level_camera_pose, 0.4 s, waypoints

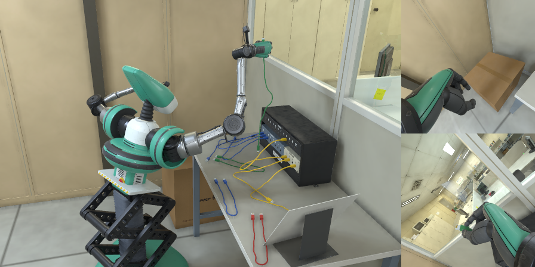R 310 347 1865, 13 2 99, 99 -1 -13, 2, tips 14 35 125, 16 57 126, 6 45 63, -10 43 56, -22 41 51. L -231 815 2200, 22 98 -2, -10 0 -100, 14, tips 15 -27 124, 15 -68 126, 6 -43 74, -10 -40 66, -21 -39 59. Base. Camera 1776, 0 41 91, 100 0 0
R578587716513502599599499487002t500500500i500500500m500500500r500500500l500500500 L442704800522598498490500400014t500500500i500500500m500500500r500500500l500500500 B500500500

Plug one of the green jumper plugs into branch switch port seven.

R577587716513502599599499487000t505525490i505474488l501499501 L442704800522597498490500400013
